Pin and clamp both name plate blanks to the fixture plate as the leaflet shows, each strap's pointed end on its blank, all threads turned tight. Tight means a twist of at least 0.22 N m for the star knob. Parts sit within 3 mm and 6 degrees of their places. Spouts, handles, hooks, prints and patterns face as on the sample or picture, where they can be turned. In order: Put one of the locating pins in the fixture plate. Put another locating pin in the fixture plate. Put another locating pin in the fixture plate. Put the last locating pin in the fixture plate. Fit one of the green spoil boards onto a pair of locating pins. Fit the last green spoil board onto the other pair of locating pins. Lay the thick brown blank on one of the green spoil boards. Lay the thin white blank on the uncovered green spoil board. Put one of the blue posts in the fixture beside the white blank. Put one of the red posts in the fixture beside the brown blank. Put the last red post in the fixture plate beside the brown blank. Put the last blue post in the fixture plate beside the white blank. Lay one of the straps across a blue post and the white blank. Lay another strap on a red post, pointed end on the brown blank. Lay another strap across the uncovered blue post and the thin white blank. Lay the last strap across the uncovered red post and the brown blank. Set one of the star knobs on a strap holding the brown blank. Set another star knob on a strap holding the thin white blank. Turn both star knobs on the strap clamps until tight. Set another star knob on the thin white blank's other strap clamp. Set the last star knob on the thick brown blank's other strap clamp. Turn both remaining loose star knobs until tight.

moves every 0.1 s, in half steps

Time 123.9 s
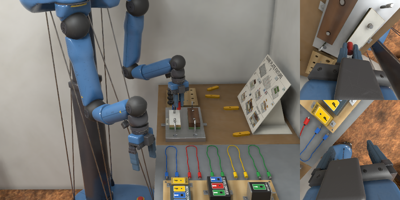C526 R488710546509599489441497419094e436683609 L530717679502600499407502464018e468684725

hold
L505498489
L509494473499498497500
L517492453497496497500
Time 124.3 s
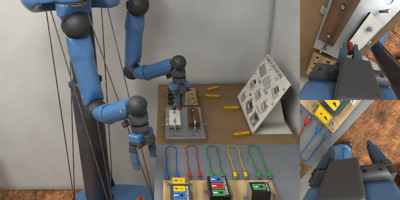C526 R489709546509599489441496419094e436683609 L532716676503600498407502463018e470684724

L527490433493496495500
L533486420493496495500
L536484413495494496500
L537484409494494498500
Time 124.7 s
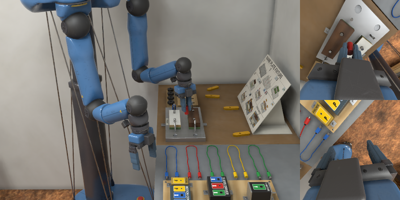C526 R489709547509599489441496419094e436683609 L539714658507600495409504459018e482686715

L535486409496494500500
L531492415497494501500
L529498423501494503500
L520516446506496507500
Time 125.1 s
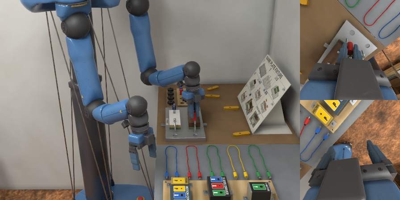C526 R489710546509599489441496419094e436683609 L546713640505600495411502455018e494684701

L512536466511496511500
L504558484508496508500
L502566496
L499554502
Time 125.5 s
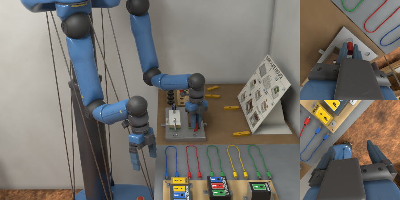C526 R489710546509599489441496419094e436683609 L547725637500600500412500453018e497682697

L499532502
L499514502
hold
L500500500
hold
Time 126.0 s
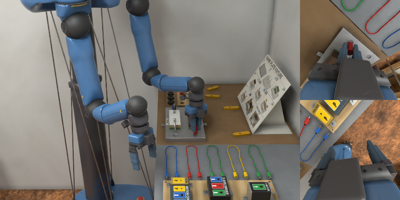C526 R489710546509599489441496419094e436683609 L547728637501600500412500453018e496683698

hold
hold
L500498500
L501498498
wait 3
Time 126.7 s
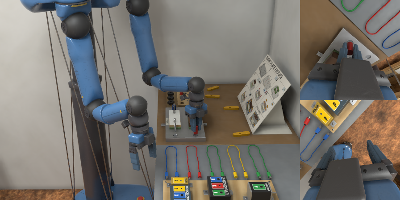C526 R489710546509599489441496419094e436683609 L547728636501600500411500453018e497683697

L499502502
L497506501502500501500
L497508501
L500508500
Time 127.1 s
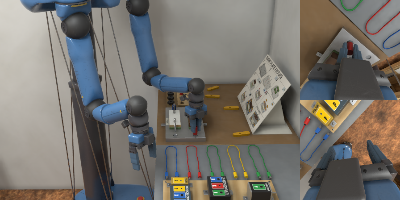C526 R489709546509599489441496419094e436683609 L547730637500600501411501453018e497683697

L500510500
L500508500
L500508500
L500508500
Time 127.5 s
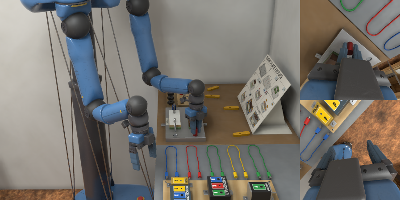C526 R489709546509599489441496419094e436683609 L547732636500600501411500453018e496683697

L499506502499500502514
hold
L499500502500500500500
hold
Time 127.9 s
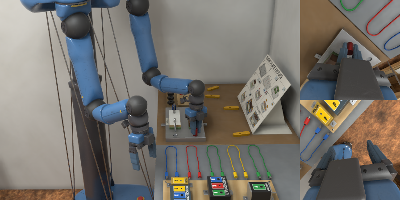C526 R489710546509599489441496419094e436683609 L547732637500600500411500453021e496683698

hold
L500500500
hold
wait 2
L500486500
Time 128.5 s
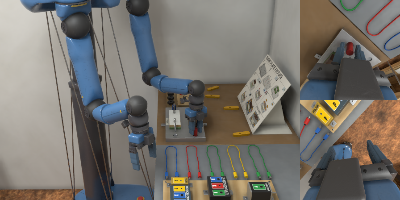C526 R489709546509599489441496419094e436683609 L547732637500600500411500453032e496683698

L500468500
L502448505
L506436518500500500506
L514442545499500497500
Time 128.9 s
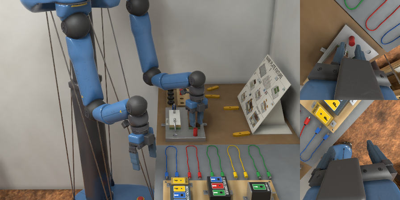C526 R489710546509599489441496419094e436683609 L548720639500600500411500454035e497682697

L524458573497500497500
L527476593495500496500
L525490603498500495500
L521498608500500496500
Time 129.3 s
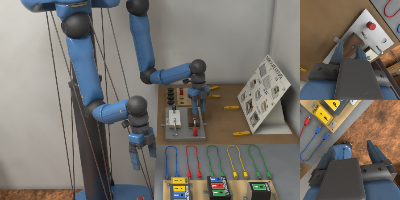C526 R489709547509599489441496419094e436683609 L554716660504600497411502454038e493684706

L518500609
L512502609
L507502609503500497500
L505502610
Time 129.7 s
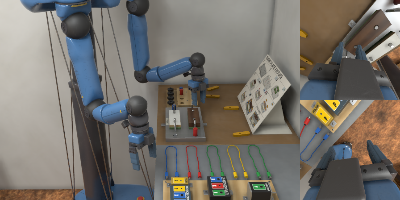C526 R489710546509599489441497419094e436683609 L556716684505600497411503454038e485685714

L500502610
L493506612504498502500
L489508610506498502500
L485510611505500504500
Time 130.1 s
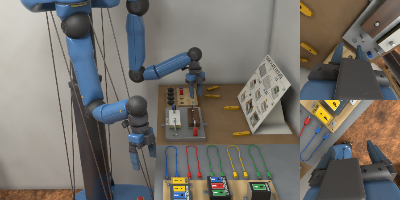C526 R489709547509599489441497419094e436683609 L554717708504600499412503453038e478685716

L481514609
L476516607502500505500
L474514606504500506500
L469514606502500505500
